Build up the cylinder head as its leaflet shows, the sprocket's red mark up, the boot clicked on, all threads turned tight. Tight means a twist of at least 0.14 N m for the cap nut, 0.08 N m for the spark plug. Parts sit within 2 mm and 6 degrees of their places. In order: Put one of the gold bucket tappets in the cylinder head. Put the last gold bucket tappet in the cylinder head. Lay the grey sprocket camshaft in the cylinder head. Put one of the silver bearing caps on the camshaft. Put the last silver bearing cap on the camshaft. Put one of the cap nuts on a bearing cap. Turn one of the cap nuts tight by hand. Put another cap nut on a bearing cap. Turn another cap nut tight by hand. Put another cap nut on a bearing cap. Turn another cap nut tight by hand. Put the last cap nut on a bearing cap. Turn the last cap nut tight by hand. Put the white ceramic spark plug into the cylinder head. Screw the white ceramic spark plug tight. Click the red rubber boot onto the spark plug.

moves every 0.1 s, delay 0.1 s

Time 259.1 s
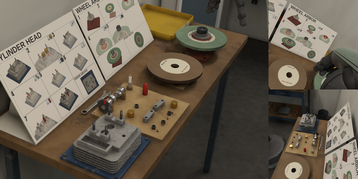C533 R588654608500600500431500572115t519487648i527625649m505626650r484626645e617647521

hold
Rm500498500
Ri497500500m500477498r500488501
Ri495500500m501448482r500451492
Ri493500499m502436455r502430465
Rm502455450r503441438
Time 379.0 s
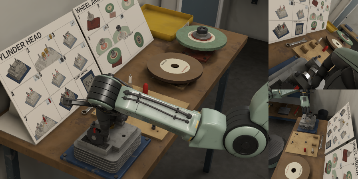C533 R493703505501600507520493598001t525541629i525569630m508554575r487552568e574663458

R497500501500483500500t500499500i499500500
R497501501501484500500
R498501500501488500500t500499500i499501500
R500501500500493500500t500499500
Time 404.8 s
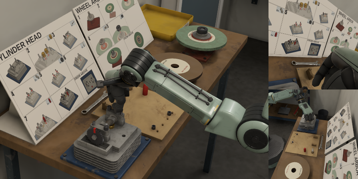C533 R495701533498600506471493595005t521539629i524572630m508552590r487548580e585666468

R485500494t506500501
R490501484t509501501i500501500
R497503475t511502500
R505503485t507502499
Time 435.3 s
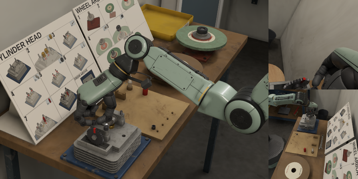C533 R481702510493600497407493463004t522539629i524571630m508553589r487549580e581662480

Ri500502501
R500500500
Rt500500499
hold
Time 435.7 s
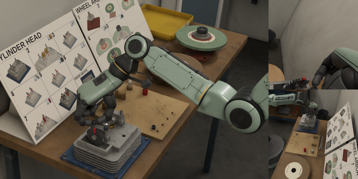C533 R481702510493600497407492463005t522539629i524573631m508553589r487549580e581662480

Rt500500499
R499500499
hold
hold
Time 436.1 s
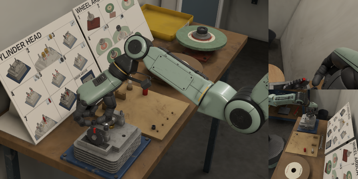C533 R481702510493600497408492463005t522539628i524573631m508553589r487549580e581662479

hold
R498499507t500501500
R495498512
R491498507
R489500497
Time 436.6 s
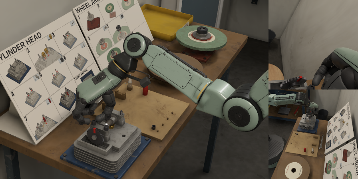C533 R480702512493600497408492463005t522539628i524573631m508553589r487549580e579660481

R496499491
R505500488
R507500484
R506500483t506503499
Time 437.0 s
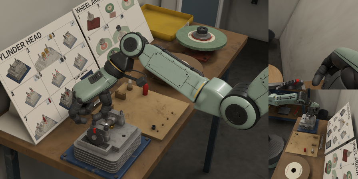C533 R478702511493600497407493463007t518537629i524573631m508553589r487549580e579660481

R510502494t507505498
R513503507t505506498
R509502512t501502499
R502501510t498499500
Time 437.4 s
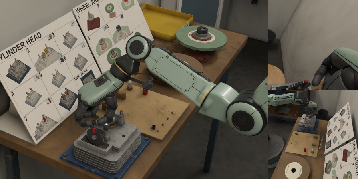C533 R482702509493600497408492463004t524540628i524573631m508553589r487549580e582663479

R499500513i499499500
R497501514i499497499
R488500506i500495498
R481498494i501495498
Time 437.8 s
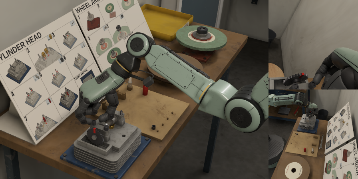C533 R482702513493600497408493463007t522539628i523577632m508553589r487549580e581661481

R490498487i500499499
R502499486
R506501484i500501500
R505500484t505504499
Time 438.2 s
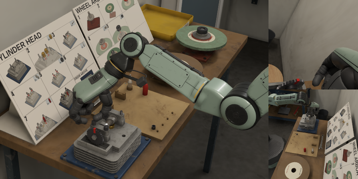C533 R478702511493600497407493463008t518536629i524573630m508553589r487549580e579660481

R509501494t505505498
R513502508t504506498
R509502512t501502499
R502501510t499500500
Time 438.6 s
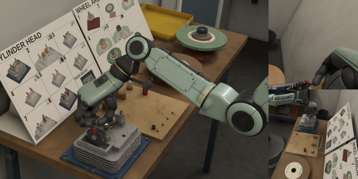C533 R482702509493600497408492463004t523540628i524574630m508553589r487549580e582663479

R499500513t499499500
R497501514t499499501
R488500506i500495499
R481498495i500495499
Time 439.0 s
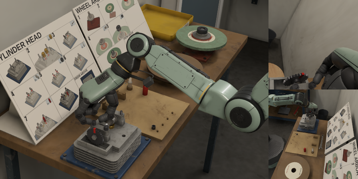C533 R482703513493600497408493463006t523540628i524577631m508553589r487549580e581661481

R490498487i500498500
R502499486i500501500
R506500484i500501500
R505500484t504504498
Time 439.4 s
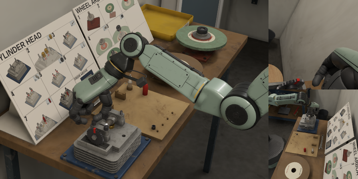C533 R478702511493600497407493463008t519536630i524573631m508553589r487549580e579660481

R509501494t505506497
R513502509t504507497
R510502514t501503499
R503501510t499499500
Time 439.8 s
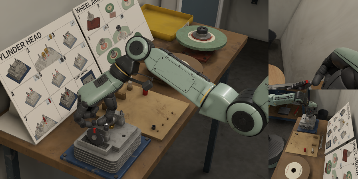C533 R482702509493600497408492463004t523540628i524574631m508553589r487549580e582663479

R499500512
R497500513t499498501i500496499
R488499506
R481498495i501494498
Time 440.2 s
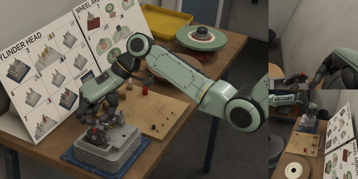C533 R482703513493600497408493463007t523539628i523577632m508553589r487549580e581661481

R489499487i500498499
R502499486i500501500
R506500484t502503499
R505500484t504505498
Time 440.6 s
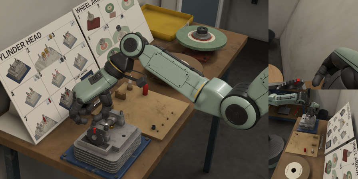C533 R478702511493600497407493463008t519535630i524573630m508553589r487549580e579660481

R509501495
R513502509t503507497
R509502512t501502499
R502501510t500499500
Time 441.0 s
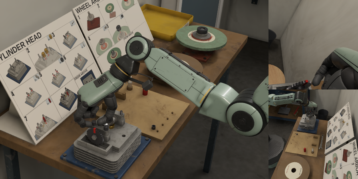C533 R482702509493600497408492463004t523540628i524574631m508553589r487549580e582663479

R499500513t499498501
R497500514i500497499
R489499505i500495498
R482498494i501495498
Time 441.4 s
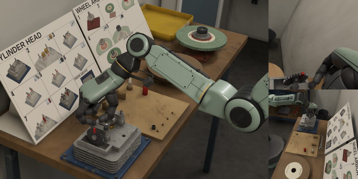C533 R482703513493600497408493463007t523539629i523577632m508553589r487549580e581661481

R489499487i500498500
R501499486i500500501
R506500484t502503499
R505500484t504505498i500501500
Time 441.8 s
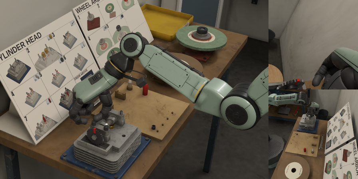C533 R478702511493600497407493463008t519536630i524573631m508553589r487549580e579660480

R509501495t505506498
R513502509t504507497
R509502513t501502499
R502501510t499499500
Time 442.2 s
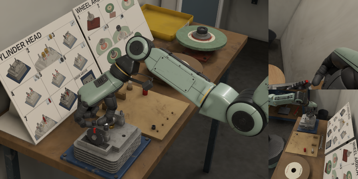C533 R482702509493600497408492463004t524540628i524574631m508553589r487549580e582663479

R498500513500496500500
R497500513500492500500i500497499
R496500502500489500500i500495498
R496500488500486500500i500495498
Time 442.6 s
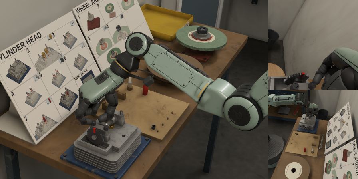C533 R482703513493600497411492455006t523540628i523577632m508553589r487549580e578659483

R497500488500485500500i501495498
R499499493500486500500
R499499498500492500500i500500501
Ri500502501
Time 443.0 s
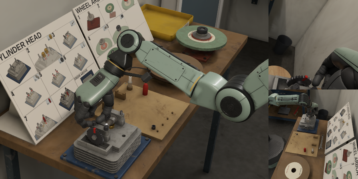C533 R481703509494600496421492439004t523539628i524572630m508553589r487549580e575657485

hold
R500499500
hold
R499501501500504500500t499500500
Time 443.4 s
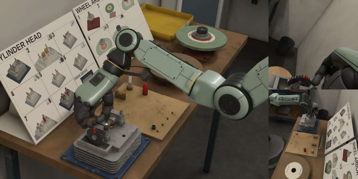C533 R481703509494600495423492437005t523539629i524573631m508553589r487549580e574656486

R498501503500509500500
R496500507500510500500t499501500
R495499510500511500500
R492499505500514500500
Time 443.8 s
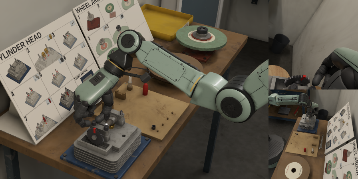C533 R480703511494600496416492446005t522539629i524573631m508553589r487549580e575657485

R491499497500515500500
R498500492501510500500t501500500
R506500489t501500500
R507500484t503501500
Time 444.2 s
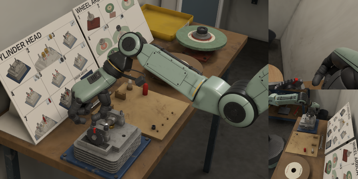C533 R477702512493600497408493462006t520538629i524573631m508553589r487549580e578660481

R506501483t506502500
R511503493t509504499
R514503505t508506498
R509502510t502503499
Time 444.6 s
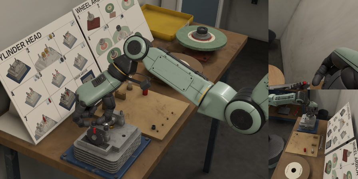C533 R482702508493600497408492463006t523539629i524573631m508553589r487549580e582663479

R501501510t499500500
R498500513499496500500t497499500
R498500514500492500500t498499500
R496500503501489500500i500496498
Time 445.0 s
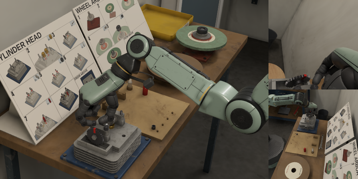C533 R482703511493600496409492460006t523540629i524577632m508553589r487549580e581662481

R496500489500486500500i500494498
R497499488500485500500
R499499493500486500500
R499499498499491500500i500501500
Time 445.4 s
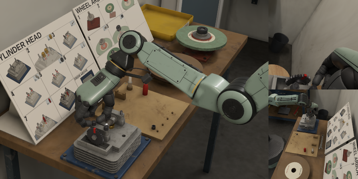C533 R481703510494600496418493443005t522539629i524573630m508553589r487549580e576658484

hold
hold
hold
R500500499501499500500t500502500i500499500
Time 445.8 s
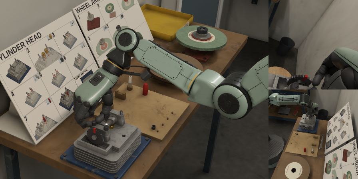C533 R481703510494600495423492437005t522539629i524573630m508553589r487549580e574656486

R499501500501498500500t500505500i500495500
Rt500500499
Rt500499499i501495500
Rt500499500i500499500
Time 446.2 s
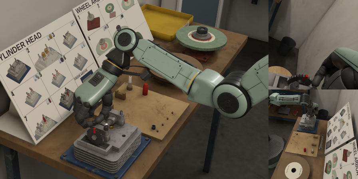C533 R481703510494600496424493435002t522540629i524570631m508553589r487549580e573655486

Rt501508497i501494497m500500499r500500498
Rt502517492i503488492m500500496r500500496
Rt503522489i504483489
Rm500500496r500500496
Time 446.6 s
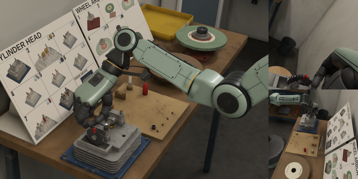C533 R480703510494600496424493435000t523541628i525568630m508553588r487549578e573655486

Ri502482489m500500496r500500497
Rt503521489m500500496r500500497
Rm500500496r500501497
R500500499499501500500m500500496r500501497
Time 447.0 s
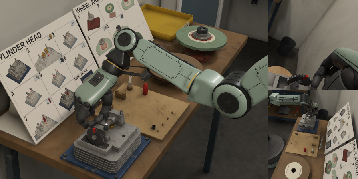C533 R480703510494600496424493435000t522541629i526568630m508553582r487549573e573655486

R500500499500507500500
R500500499500514500500m500500497r500501497
R501500498500518500500
R501500498500519500500t504521488m500501498r500501498
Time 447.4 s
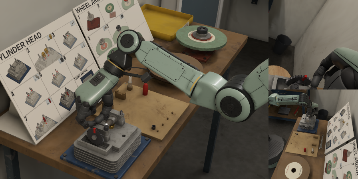C533 R481703510494600496417492444000t522542629i526568631m508553578r487550570e576658484

R500500498500518500500r500501498
R500500498500518500500
R500500498500516499500
R500500499500513499500
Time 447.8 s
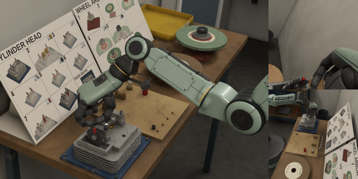C533 R481703510493600497404492472000t520542629i526568631m508554576r487551567e583663477

R499501500500512500500
R499501501501512500500
R499501501501512500500
R499501502500512500500
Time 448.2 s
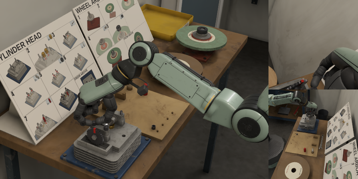C533 R481703510493600499401493489000t520542629i526568631m508554576r487551567e586666474

R499501503500511500500
R499500503500510500500
R499500504500509500500
R499501505501507500500t508521488
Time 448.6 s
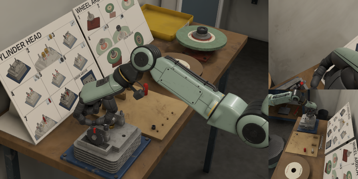C533 R481703510492600499400492503000t519541629i526568631m508554576r487551567e588667472

R500501505501506499500
R500501506500505499500
R500501507
hold
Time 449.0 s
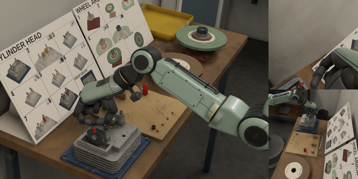C533 R481703510493600500401493510000t519541629i526568631m508554576r487551567e588667471

R500501507
hold
hold
R499500501500493500500t504516492i501485491
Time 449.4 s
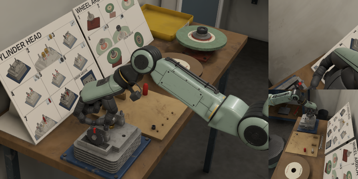C533 R481703511493600500401493511001t523541629i526568631m508554576r487551567e588667471

R499500498500486500500t501506497i500495497
R499500497500484500500t499500500i498500500
R499500498500485500500t499499500i497502500
R499500499500489500500t500498500
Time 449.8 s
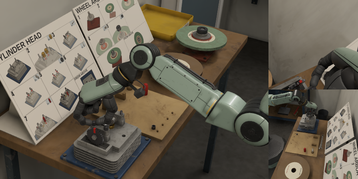C533 R481703511493600499400493494001t523541629i527568631m508554576r487551567e586666473

R499500499500493500500i500501500
Rt500497500i500503500
R500500501t500495500i499506500m500499504r500499504
Ri498505500m500499508r500498506
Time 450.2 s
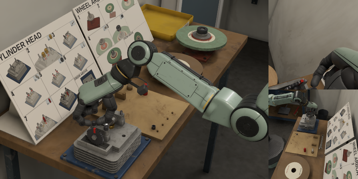C533 R480703510493600499402493482006t522537629i526571631m508554576r487551567e584664476

Rt500498500m500498509r500499506
Rt500502500m500500507r500499507
R501499501t500501500i499502500m500500505r500499506
R503492502r500499505
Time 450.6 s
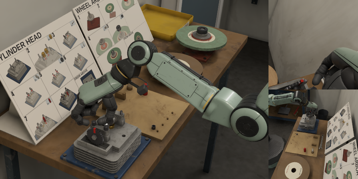C533 R480703510493600499402493482010t522535629i524575631m508552586r487549574e584664476

R507486505500501500500m500500502
R518487513500503500500
R528492521499504500500
R535496527499504500500
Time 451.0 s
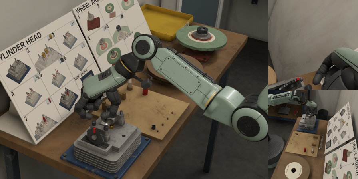C533 R485698513493600499402493484010t522535629i524577631m508552589r487548579e586665476

R539499529500505500500
R539500530500505500500m500500501
R539500530500505499500
R539499529500505499500
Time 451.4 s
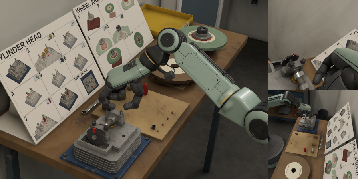C533 R504697527491600499401491493011t522535629i524577631m508552589r487548579e597669477

R539500530500505499500
R539505530500505499500
R537511527500505499500
R527523520500505499500
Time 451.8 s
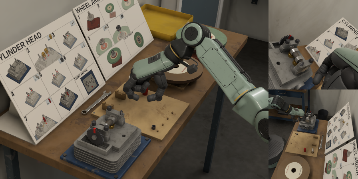C533 R519698538492600499400492500011t522535629i524577631m508552590r487548579e603670477

R516536513500505499500
R507539505501505499500
R502535501501504499500
R500530499501503499500
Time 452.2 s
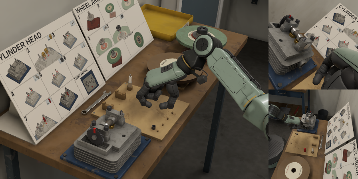C533 R528711544492600500401492507011t522535629i524577631m508552590r487548579e608671475

R499525500501503500500
R500519500
R500513499
R500506500
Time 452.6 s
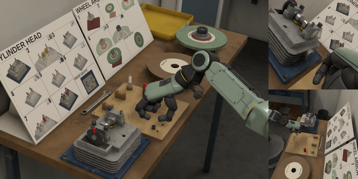C533 R528722544493600500401493511011t522535629i524577631m508552590r487548579e609672473

R500502500
hold
hold
R500508500
R499516501500501500500
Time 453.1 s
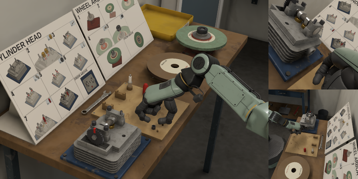C533 R528724544493600501401493511011t522535629i524577631m508552590r487548579e609672473

R499516501
R500512500
R500506500
hold
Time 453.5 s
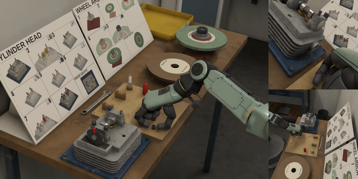C533 R528731544493600501401493512011t522535629i524577631m508552590r487548579e609672473

R500501500
hold
Rt500501500i500498499
Rt500505500i501494499
hold
Ri500495500
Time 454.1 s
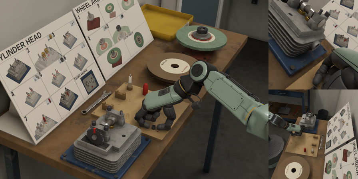C533 R528731544493600501401493512008t522537628i524575630m508552590r487548579e609672473

Ri500496500
Ri500496500
Rt500497500i500499500
R500501500t500499499i500499499m500500498r500500499
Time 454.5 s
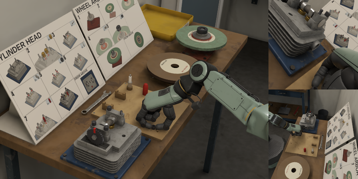C533 R528731544493600501401493512002t522540628i524570631m508552590r487548579e609672473

Rt500501499i500498498m500499496r500500496
R500501500t500503499i500496498
R500501500m500500496r500500496
R500502500i500497500m500500496r500500497
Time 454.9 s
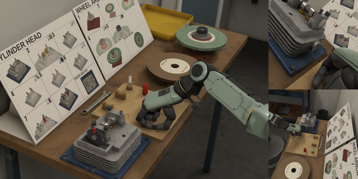C533 R528731544493600501401493512002t522539627i525568630m508551586r487549576e609672473

Rm500500496r500500497
Rt500503500m500500496r500501497
Rm500500497r500501497
hold
